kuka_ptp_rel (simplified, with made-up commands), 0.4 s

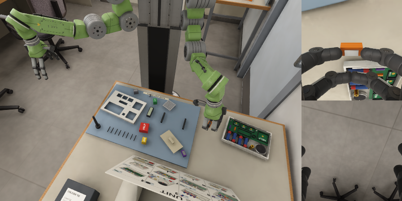R joints 52 -17 96 37 112 158 54, 336 -522 946, 0 0 -100, 99 11 0, 126, tips 18 -74 147, 18 74 147, -18 74 147, -18 -74 147. L joints 13 -24 74 62 34 -129 6, 480 347 862, 11 24 -96, -92 39 0, 22, tips 19 18 131, 18 -20 131, -18 -6 131, -18 6 131. Torso joints 667. Base. Camera 922 140 1579, -59 -12 -80, -19 98 0

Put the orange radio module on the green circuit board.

L: PTP_REL {A1 13.59, A2 6.50, A3 -4.06, A4 -3.11, A5 -0.36, A6 4.20, A7 -11.29}
L: GRIP(7.6)
